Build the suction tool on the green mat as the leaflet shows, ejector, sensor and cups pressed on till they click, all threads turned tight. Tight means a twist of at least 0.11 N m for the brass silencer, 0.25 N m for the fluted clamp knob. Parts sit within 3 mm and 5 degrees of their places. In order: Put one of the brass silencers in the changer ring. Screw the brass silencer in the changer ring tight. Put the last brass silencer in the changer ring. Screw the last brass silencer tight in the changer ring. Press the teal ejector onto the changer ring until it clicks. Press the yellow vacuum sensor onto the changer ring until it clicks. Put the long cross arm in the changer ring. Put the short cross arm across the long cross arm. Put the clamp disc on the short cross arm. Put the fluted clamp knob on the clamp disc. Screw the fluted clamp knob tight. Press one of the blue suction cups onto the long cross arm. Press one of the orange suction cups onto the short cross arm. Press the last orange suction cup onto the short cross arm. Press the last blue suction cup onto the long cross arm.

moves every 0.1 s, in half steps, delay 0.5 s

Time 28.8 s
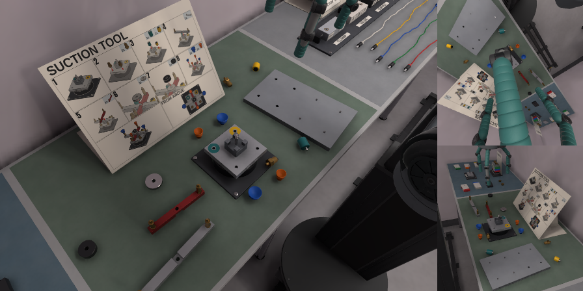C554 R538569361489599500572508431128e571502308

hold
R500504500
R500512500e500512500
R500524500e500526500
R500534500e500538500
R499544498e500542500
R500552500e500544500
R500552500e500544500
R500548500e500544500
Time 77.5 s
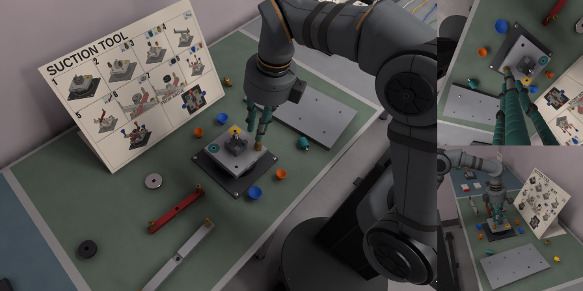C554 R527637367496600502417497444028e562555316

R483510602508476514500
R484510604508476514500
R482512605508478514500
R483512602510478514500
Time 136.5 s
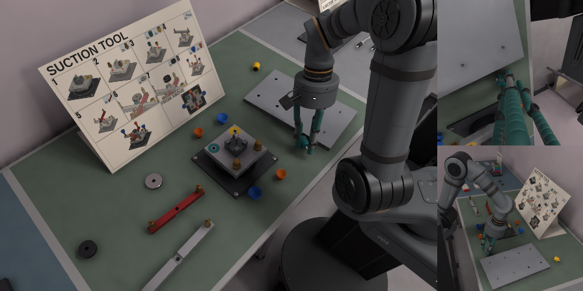C554 R562657365504596471592485464029e568552341

R467508516499552502500
R480512510499534502500
R491514505501518502500
R496512501
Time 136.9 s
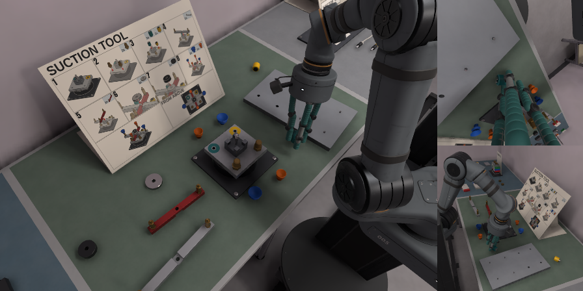C554 R554656369491596472567486427029e569553342

R499506498
R500502500500500500500
R500502500500500500515
hold
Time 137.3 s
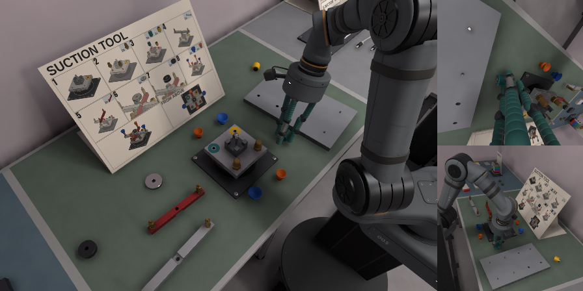C554 R548658372481595475539485409029e569554343

R500500500
hold
hold
hold
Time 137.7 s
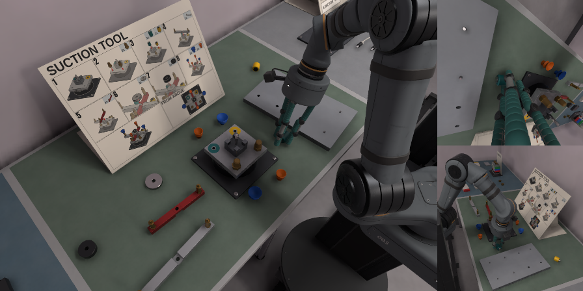C554 R547660372480595476538485409032e569554344

R500492500
R500482500
R502472501496500501500
R505466505493500504500
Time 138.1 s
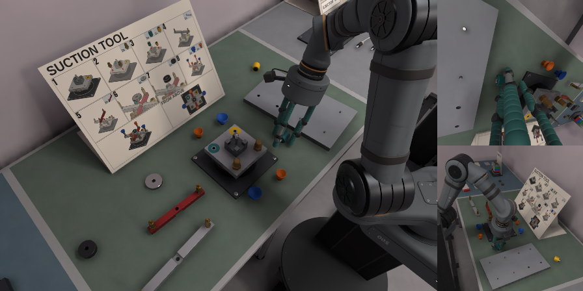C554 R547660372480595476538485409044e569554344

R508468512486500510500
R513474517482500516517
R517482522476500519500
R519488524473502522500
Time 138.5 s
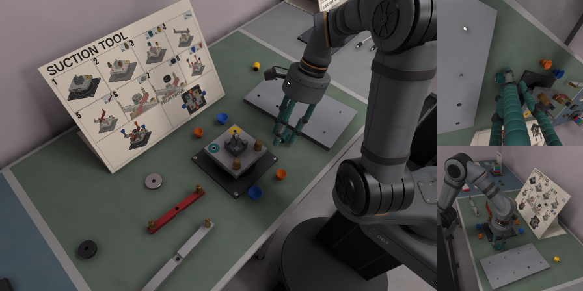C554 R548655372479595475538484409045e570553342

R519490524472502525500
R519490524472502525500
R519494522473500522500
R516500518476500519500
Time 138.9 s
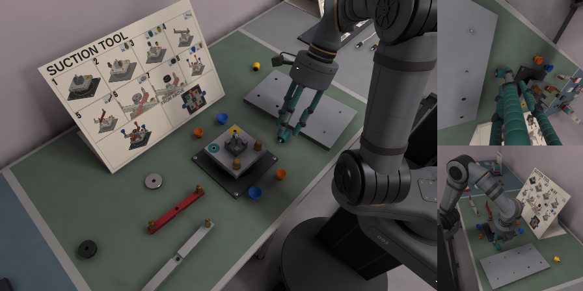C554 R550650375471589464540477411048e574554352

R509510510483502515500
R503516503488502510500
R499518498
R498514499
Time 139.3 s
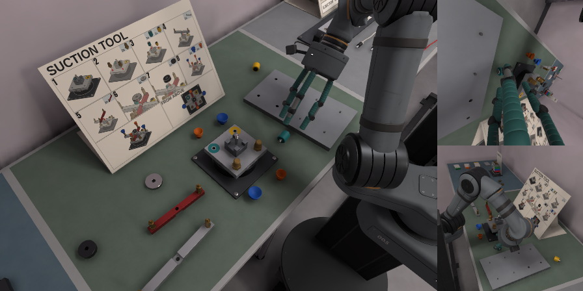C554 R554648380457573448544467417061e582561371

R497508497500500500500
hold
hold
hold
